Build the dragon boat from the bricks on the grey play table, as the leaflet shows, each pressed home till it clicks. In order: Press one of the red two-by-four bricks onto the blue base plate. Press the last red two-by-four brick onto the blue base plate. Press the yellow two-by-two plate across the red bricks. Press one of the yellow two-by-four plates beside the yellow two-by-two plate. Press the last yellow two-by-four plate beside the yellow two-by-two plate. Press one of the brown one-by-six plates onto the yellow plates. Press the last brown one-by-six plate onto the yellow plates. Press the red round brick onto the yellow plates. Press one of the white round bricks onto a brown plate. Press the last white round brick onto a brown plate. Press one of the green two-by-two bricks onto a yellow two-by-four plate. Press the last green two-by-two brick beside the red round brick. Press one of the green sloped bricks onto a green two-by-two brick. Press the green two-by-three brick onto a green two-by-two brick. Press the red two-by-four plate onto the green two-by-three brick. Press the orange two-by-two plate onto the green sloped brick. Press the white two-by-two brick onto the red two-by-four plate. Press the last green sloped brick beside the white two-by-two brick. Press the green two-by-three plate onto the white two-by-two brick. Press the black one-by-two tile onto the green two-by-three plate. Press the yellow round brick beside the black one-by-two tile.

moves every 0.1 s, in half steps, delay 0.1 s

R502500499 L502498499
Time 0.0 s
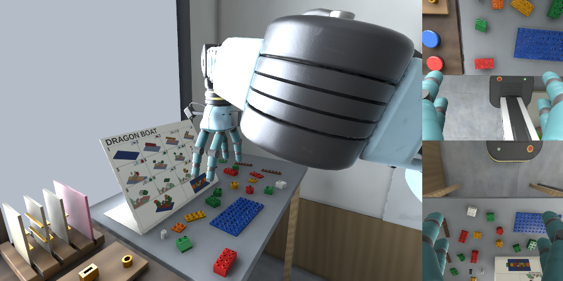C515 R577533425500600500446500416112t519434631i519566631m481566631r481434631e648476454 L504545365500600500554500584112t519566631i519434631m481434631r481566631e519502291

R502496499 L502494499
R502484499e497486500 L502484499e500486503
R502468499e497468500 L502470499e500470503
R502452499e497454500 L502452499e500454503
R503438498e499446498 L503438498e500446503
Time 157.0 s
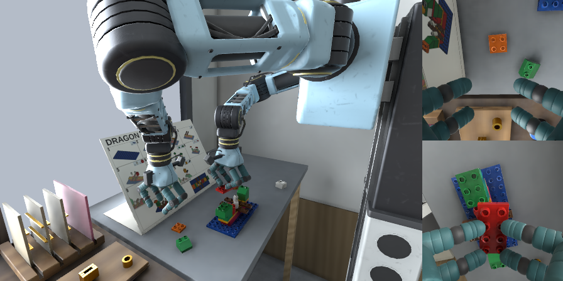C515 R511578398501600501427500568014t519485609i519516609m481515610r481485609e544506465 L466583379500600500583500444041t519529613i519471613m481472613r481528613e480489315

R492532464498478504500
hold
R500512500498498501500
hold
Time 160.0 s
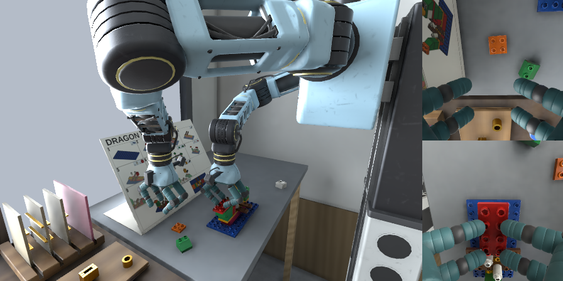C515 R509586388501600498415502552014t519485610i519515609m481515609r481485609e543510454 L467583379500600500583500444041t519529613i519471613m481472613r481528613e480489315

R503502500
hold
hold
hold
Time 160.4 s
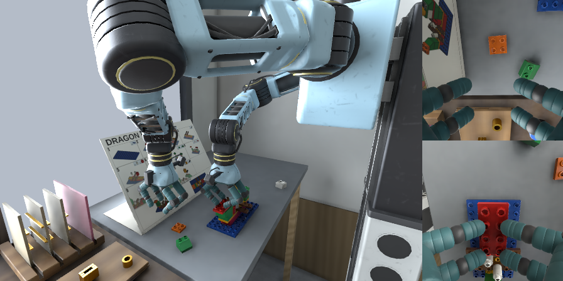C515 R509587388501600499414502552014t519485610i519515609m481515609r481485609e543510454 L467583379500600500583500444041t519529613i519471613m481472613r481528613e480489315

Rt500508494m500488491r500513489
R503500500
hold
R504500502
R502500503
R501500502
R498500501
R499500498
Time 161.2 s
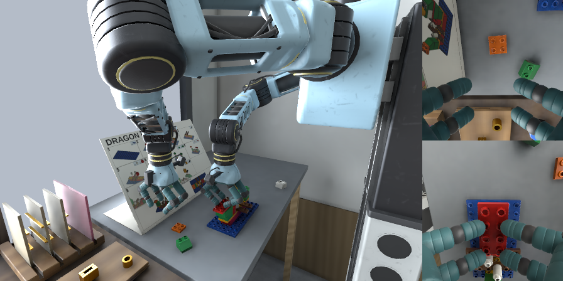C515 R509587389501600499415502552014t519485609i519516609m481515609r481485609e543510454 L467583379500600500583500444041t519529613i519471613m481472613r481528613e480489315

R500500497
R505500496
hold
R506502501
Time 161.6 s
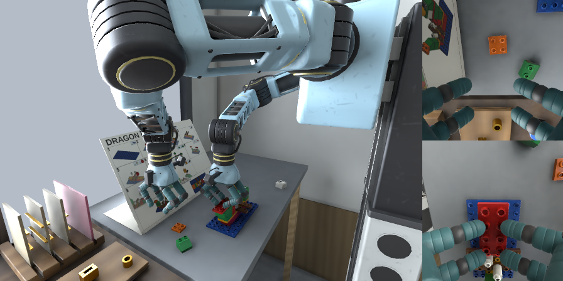C515 R508587388501600498415502552014t519485609i519516609m481515609r481485609e543510454 L467583379500600500583500444041t519529613i519471613m481472613r481528613e480489315

R504504502
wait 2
R502508503
R504514502
R505518504
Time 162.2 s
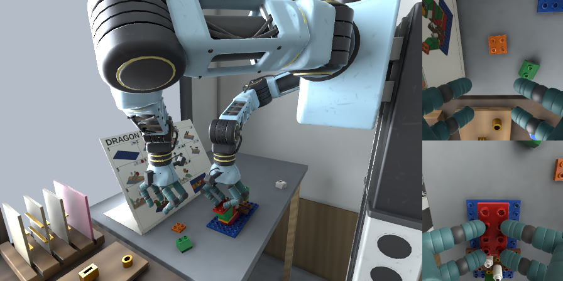C515 R509587388501600498414502552014t519485609i519516609m481515609r481485609e543510454 L467583379500600500583500444041t519529613i519471613m481472613r481528613e480489315

R505520504
R504518505
R504514505m500487492r500512493
R502506503
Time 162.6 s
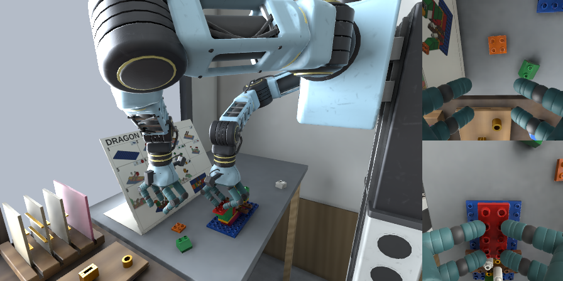C515 R509588388501600498414501552014t519486608i519516609m481516608r481485608e543510454 L467583379500600500583500444041t519529613i519471613m481472613r481528613e480489315

R504500502
R504498502
hold
hold
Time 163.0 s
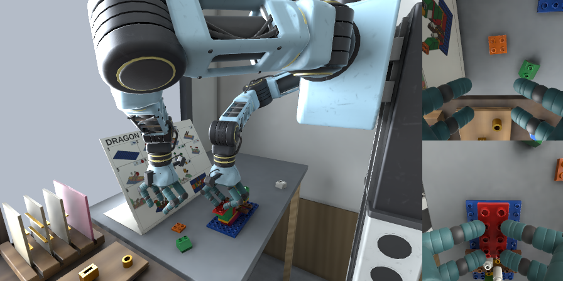C515 R509588388501600499414502552014t519485609i519516609m481515608r481485609e543510454 L467583379500600500583500444041t519529613i519471613m481472613r481528613e480489315

R503500500
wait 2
Rt500504497i500493496m500494496r500507496 Lt500499499i500502499m500502499r500498499
Rt500501500i500500501m500501500r500501500 Lt500495498i500507497m500507497r500493497
Rt500498500i500502500m500502500r500498500 Lt500498499i500503499m500503499r500497499
Rt500495500i500505500m500505500r500495500 Lt500495498i500508497m500508497r500492497
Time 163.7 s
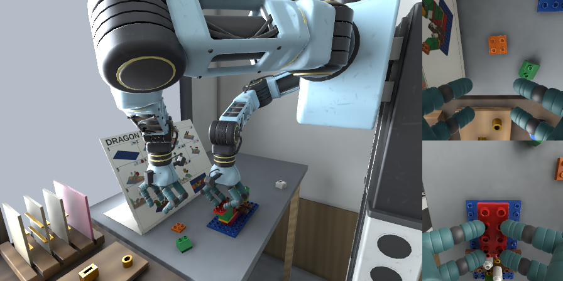C515 R509587388501600499415502552014t519485609i519516609m481515609r481485609e543510453 L467583379500600500583500444038t519527612i519473612m481473612r481527612e480489315

Rt500489500i500511500m500510501r500489500 Lt500501499i500498500m500498500r500502500
Rt500489503i500511503m500510503r500489503 Lm500497500
Rm500508503
Ri500504502
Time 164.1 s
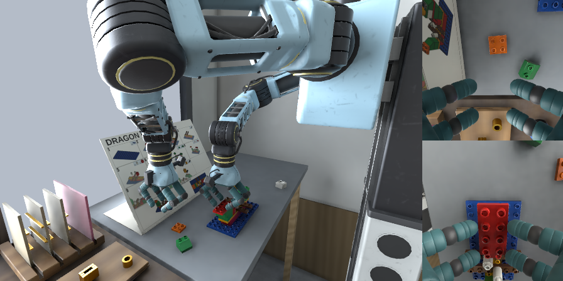C515 R509588388501600499415502552031t519476610i519524610m481523610r481477610e543510453 L467583379500600500583500444033t519525611i519476611m481476611r481524611e480489315

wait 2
R503498500
R503494500
R503488500 L504500502500490500500
R501480502 L506504505500474500500
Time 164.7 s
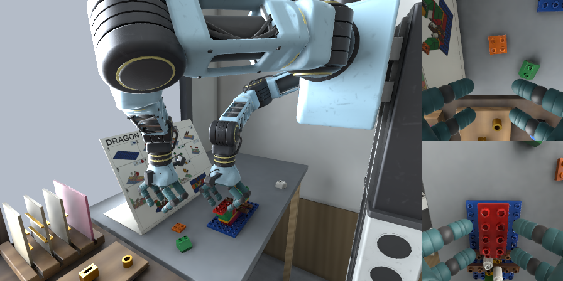C515 R509587388501600498415502552039t519473612i519528612m481527612r481473612e543510454 L467583379500600500583500444036t519526611i519474611m481474611r481526611e480489315

R506474505500504500500 L511512509500450500500
R515470514500512500500 L517520513500422500500
R536476533500528500500 L520524518500400500500
R565490559502550499500 L522526521500386500500
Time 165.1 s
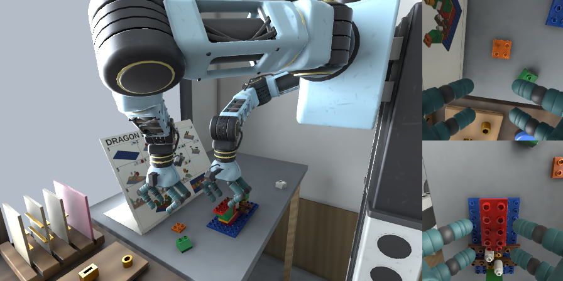C515 R509584389501600498416502554039t519473612i519528612m481527612r481473612e543508456 L468585381500600500594500466036t519526611i519474611m481474611r481526611e480490316

R590504583502570499500e540512600 L524528522500380500500e491518526
R604510597502582499500e556518612 L525530521500378500500
R611514603502588499500e571520616 L525530521500380500500
R615514605502590499500 L522528521501382502500
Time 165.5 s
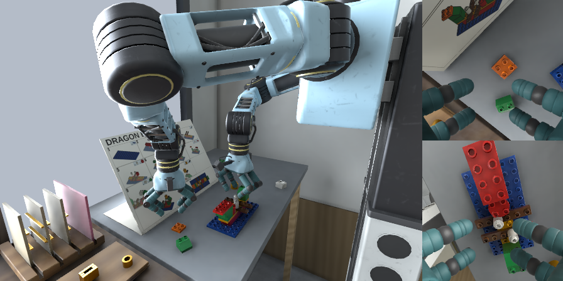C515 R522583401500600498439501579039t519473612i519528612m481527612r481473612e548509471 L471590384500600500594500533036t519526611i519474611m481474611r481526611e479493320

R615516605502592496500 L520528518501396502500
R615516605502592496500 L517530513501420502500
R615516605502592496500 L511526509500448500500
R615516605502590499500 L506516505500472500500
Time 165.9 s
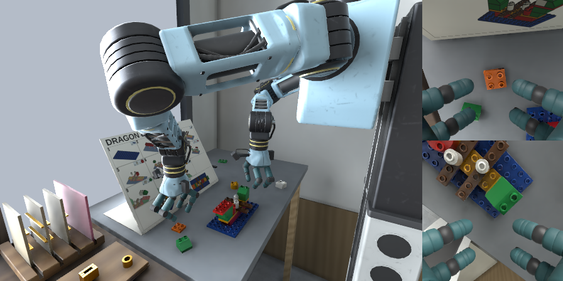C515 R540585419500600499488501599039t519473612i519528612m481527612r481473612e563512490 L474595387500600500558500582036t519526611i519474611m481474611r481526611e478497323

R616516604502590499500
R616516604502592499500
R614520600502590499500
R606526596502584499500
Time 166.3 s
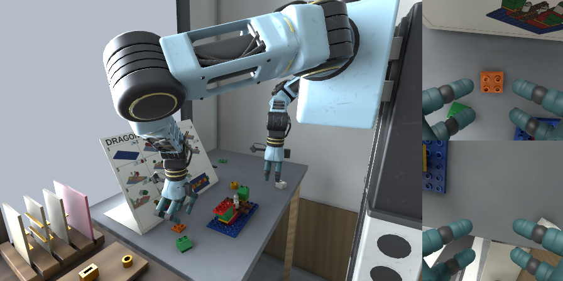C515 R559588436499600499539501592039t519473612i519528612m481527612r481473612e588511504 L475597388500600500547500588036t519526611i519474611m481474611r481526611e478499325

R586536579503568498500
R556546551503544498500
R529542523
R511528509
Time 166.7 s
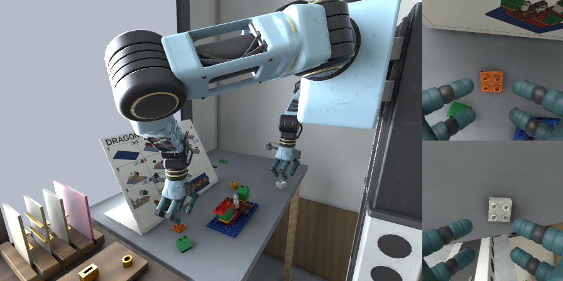C515 R573594450499600500574501568039t519473612i519528612m481527612r481473612e612507508 L475597388500600500547500588036t519526611i519474611m481474611r481526611e478499325

R504512502500502500500
hold
hold
hold
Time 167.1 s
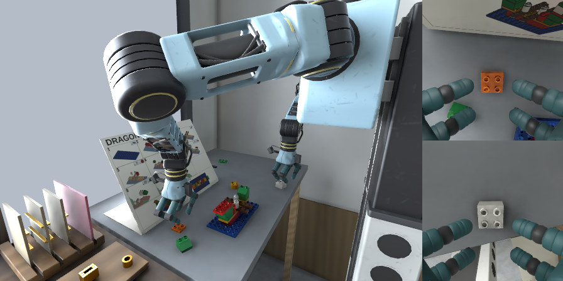C515 R575597452500600500576500565039t519473612i519528612m481527612r481473612e613508508 L475597388500600500548500588036t519526611i519474611m481474611r481526611e478499325

hold
hold
R499498496
L500500497
R499500496
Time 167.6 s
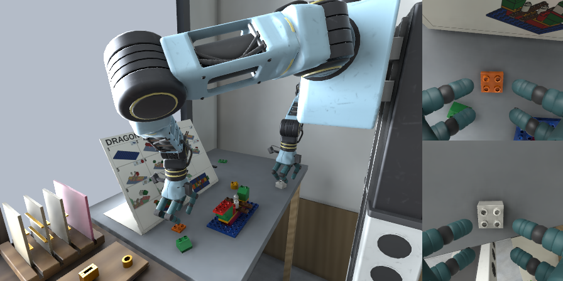C515 R575597451500600500576500565039t519473612i519528612m481527612r481473612e613508508 L475597388500600500548500588036t519526611i519474611m481474611r481526611e478499325

hold
hold
hold
L502512499
L502526499
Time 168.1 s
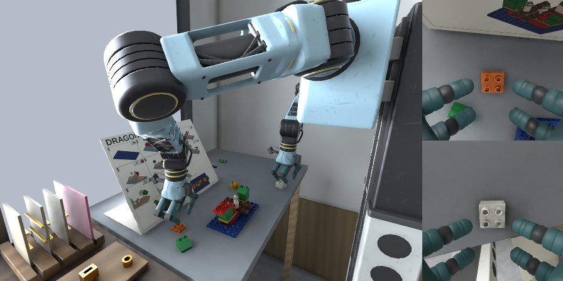C515 R574597451500600500576500565039t519473612i519528612m481527612r481473612e613508508 L475597388500600500548500588036t519526611i519474611m481474611r481526611e478499324

L502538499
L502542499
L502536499
L502528499
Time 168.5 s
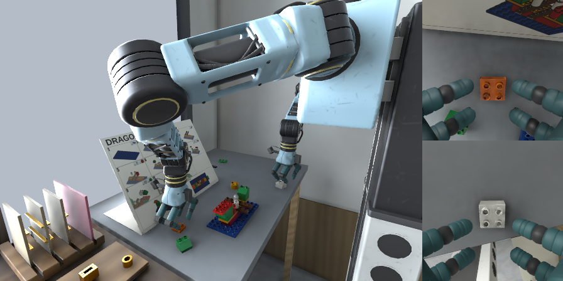C515 R574597451500600500576500565039t519473612i519528612m481527612r481473612e613508508 L475603388500600500547500588036t519526611i519474611m481474611r481526611e478502327

L503516500
hold
L502502499
hold
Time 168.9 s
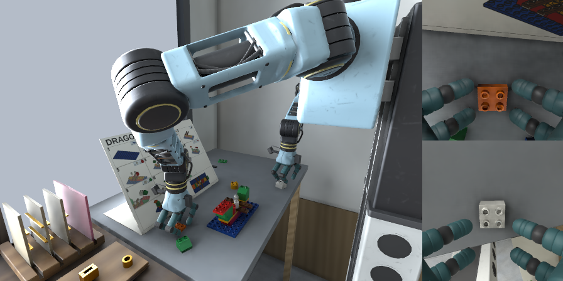C515 R574597451500600500576500565039t519473612i519528612m481527612r481473612e613508508 L475606388500600500548500588036t519526611i519474611m481474611r481526611e478504328

hold
Lt500490498i500509498m500510498r500490498
hold
Lt500491498i500509498
Lt500495500i500506499m500506499r500494499
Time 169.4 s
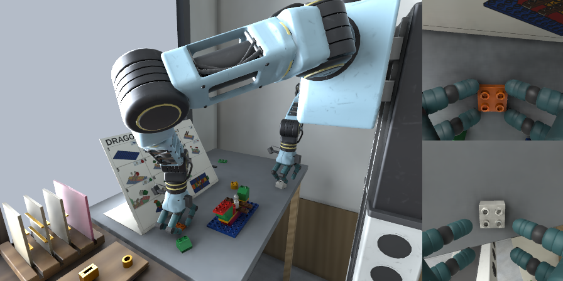C515 R574597451500600500576500565039t519473612i519528612m481527612r481473612e613508508 L475606388500600500548500588022t519518609i519480610m481481610r481519610e478504328

Lt500500499i500506500m500500499r500501500
Lt500498498i500504497m500503498r500497498
Lt500495496i500508494m500508495r500492495
Lt500491495i500512491m500512493r500487492
L502498499t500491494i500513491m500513492r500487491
L502494499
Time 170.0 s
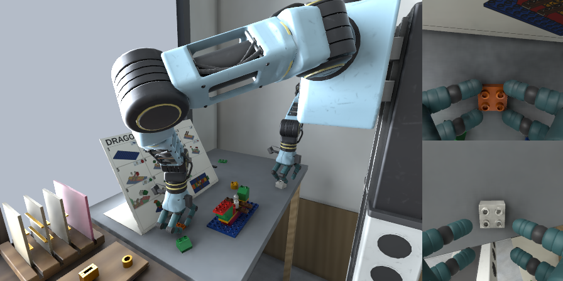C515 R574597451500600500576500565039t519473612i519528612m481527612r481473612e613508508 L475606388500600500548500588020t519518609i519482610m481482609r481518609e478504328

L503482500500502500500
L507466503500506500500
L528454515500524500500
L559450534500550500500
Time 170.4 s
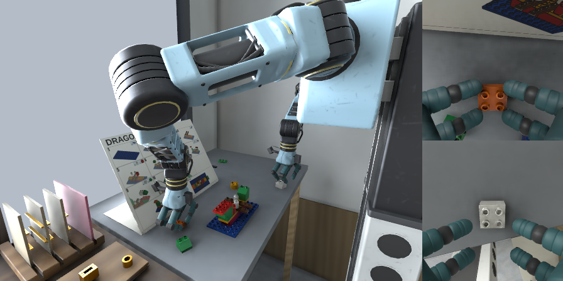C515 R574597451500600500576500565039t519473612i519528612m481527612r481473612e613508508 L475603388500600500549500587020t519518609i519482610m481482609r481518609e478502327

L590450553500576500500e486482539
L609452567500594500500e485488565
L620454571500602500500e485488582
L623458572500606500500
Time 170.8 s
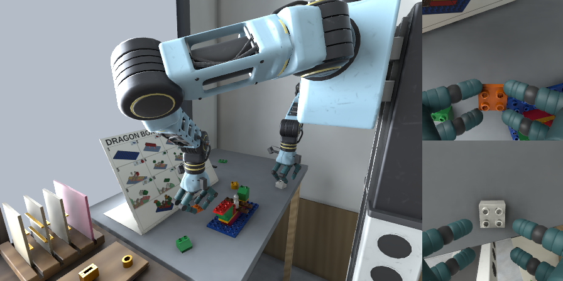C515 R574597451500600500576500565039t519473612i519528612m481527612r481473612e613508508 L490595397500600500582500558020t519518609i519482610m481482609r481518609e477500332

L624458573500606500500
L624458573500606500500
L623458572499604498500
L618458568499602498500
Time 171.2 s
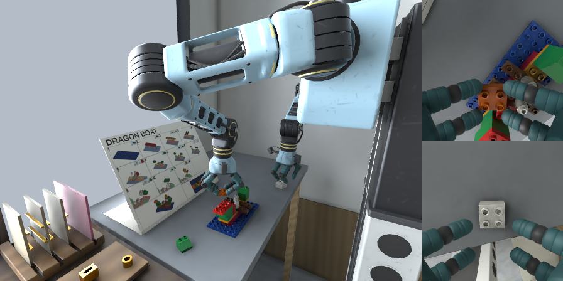C515 R574597451500600500576500565039t519473612i519528612m481527612r481473612e613508508 L510588410499600500600501499020t519518609i519482610m481482609r481518609e475498349

L601468558499588498500
L578484543502566499500
L549498527502540499500
L525502511502520499500
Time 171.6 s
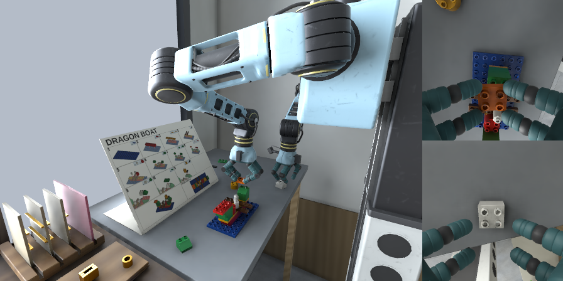C515 R575597451500600500576500565039t519473612i519528612m481527612r481473612e613508508 L527583420499600500588501452020t519518609i519482610m481482609r481518609e479497367

hold
hold
hold
hold
R502518496t500499501i500501501m500501501r500499501 L502508499500500500500
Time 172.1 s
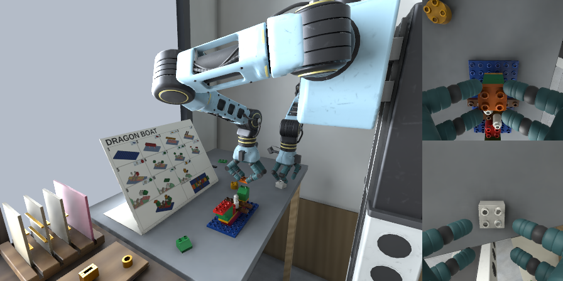C515 R574597451500600500576500565039t519473612i519528612m481527612r481473612e613508508 L529583421500600500585500447020t519518609i519482610m481482609r481518609e480498370

R502538496500498500500 L503516500
R501548494 L504520499
R502542496e479516495 L502518499
R500526497e485510496 L500516497
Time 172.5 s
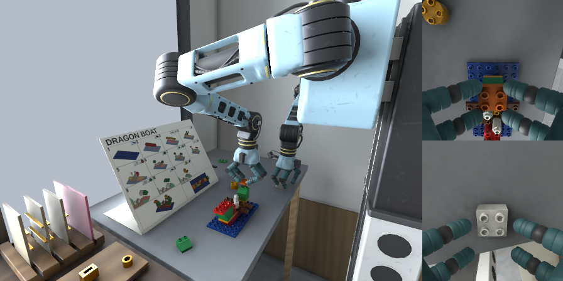C515 R575603451500600500575500566041t519472613i519528613m481528613r481472613e611511507 L529586421500600500585500447020t519518609i519482610m481482609r481518609e481499371

R500512497 L500514497
L502510499
L502506499
Lt500492495i500513490m500511492r500489493
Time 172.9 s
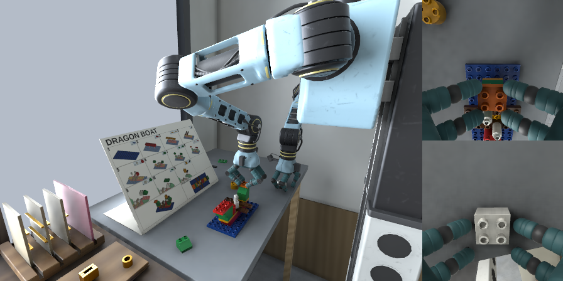C515 R575606451500600500575500566041t519472613i519529613m481528613r481472613e610512506 L529588421500600500585500447020t519518609i519482610m481483609r481517609e481500371

hold
hold
L500506497
L499508498
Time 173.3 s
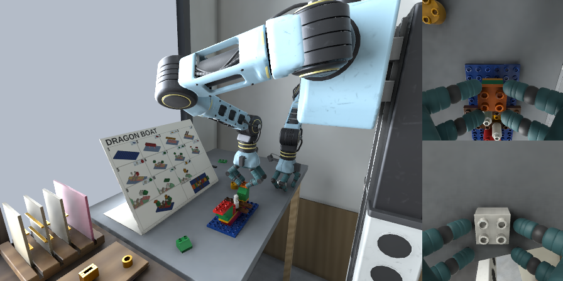C515 R575606451500600500575500566041t519472613i519529613m481528613r481472613e610512506 L529588421500600500585500447020t519518609i519482609m481484608r481517608e481501371

L499510498
L498508497
hold
hold
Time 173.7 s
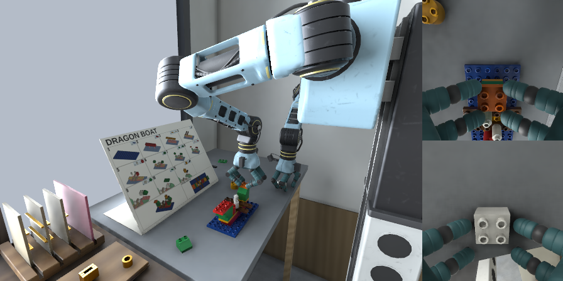C515 R575606451500600500575500566041t519472613i519529613m481528613r481472613e610512506 L529589421500600500585500447020t519517608i519482609m481485608r481517608e481501371

L499502498
L500498500i500514490m500509494r500490495
hold
hold
Lt500493496m500502500
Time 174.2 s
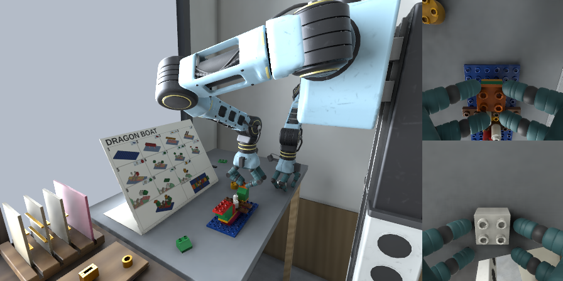C515 R575606451500600500575500566041t519472613i519529613m481528613r481472613e610512506 L529589421500600500585500447020t519517608i519481609m481491603r481515608e482501371

hold
hold
Rt500508496i500491496m500492496r500508496 Lt500497498i500508495r500496498
Lt500501500i500501500m500500499r500501500
Rt500508497i500492497m500492497r500508497 Lt500503500i500498500m500498499r500502500
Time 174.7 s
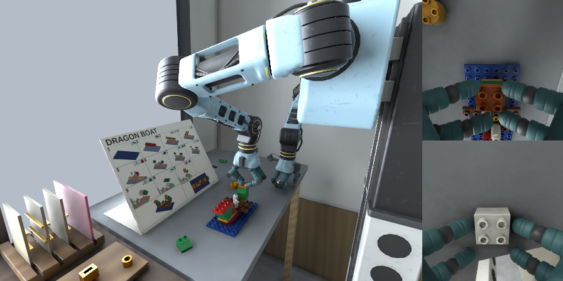C515 R575606451500600500575500566034t519475611i519525611m481525611r481475611e610512506 L529589421500600500585500447020t519516608i519480609m481493603r481514608e482501371

Rt500500499i500501499m500500499r500500499 Lt500505500i500495500m500495500r500505500
Rt500503497i500493495m500495496r500505496 Lt500509502i500491503m500486504r500511502
Rt500508494i500485490m500488491r500512491 Lt500508503m500484507r500514504
Rt500512491i500481486m500483487r500517487 Lt500506503i500496502m500485507r500514504
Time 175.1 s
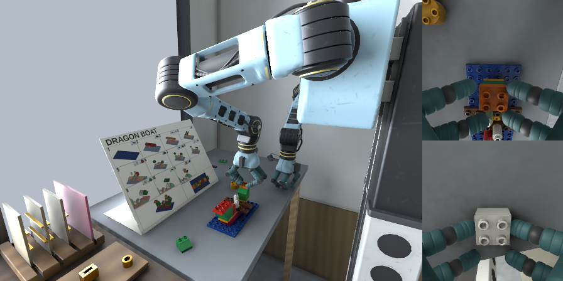C515 R575606451500600500575500566027t519478609i519522609m481520608r481480608e610512506 L529589421500600500585500447032t519523609i519475611m481486604r481520608e482501371

Ri500483488m500487491r500513491 Lt500503502m500490506r500511504
Rt500514492i500481487m500491496r500508496 Lr500502501
Rt500512494i500482489m500497500r500503500 Lm500497502
R502496499t500511495i500484490m500500501r500500501 L500498497r500499500
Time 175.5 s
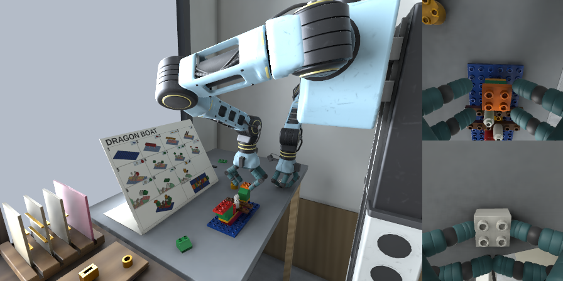C515 R575606451500600500575500566025t519480607i519521608m481506601r481494601e610512506 L529589421500600500585500447038t519527612i519472612m481474611r481528612e482501371

R502494499t500509496i500485491m500502502r500498502 L500494497
R499482496t500508496i500486492m500503502r500497502 L500488497
R497468492500496500500t500508497i500488494m500504503r500496503 L500480497
R486456471500482500500t500507497i500489494 L495474494
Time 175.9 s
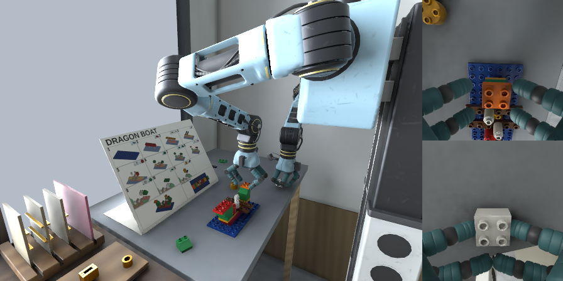C515 R575604451500600500575500566025t519480608i519521609m481508603r481492603e610511507 L529588421500600500585500447038t519527612i519472612m481473612r481527612e481500371

R467454437500458500500 L485470486
R449458406502438499500i500489494r500498501 L458472469
R439462384502424499500t500506497m500501500e352542459 L421482446
R433466376502416499500e338538439 L393494427
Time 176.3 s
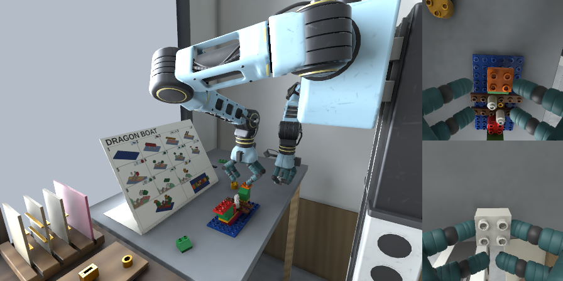C515 R569597440500600500557500582026t519480609i519522609m481511605r481489605e602513506 L525583419500600500585500447038t519527612i519472612m481473612r481527612e479497368

R428466372500412500500e339526424 L378498416
R421466377500410500500 L371500410
R413464385498410501500 L369498410
R402464398498408501500t500507496r500501499 L369500410
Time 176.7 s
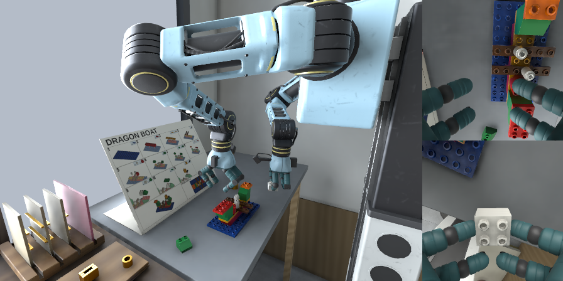C515 R556591420500600501509499600026t519480609i519522609m481511605r481488605e575519494 L504583405500600501585500447038t519527612i519472612m481473612r481527612e474491348

R390464412498408501500 L370500411e516486378
R379464424498410501500 L371500413e522492390
R373464436498412501500 L374500413
R373466443498414501500 L388500423
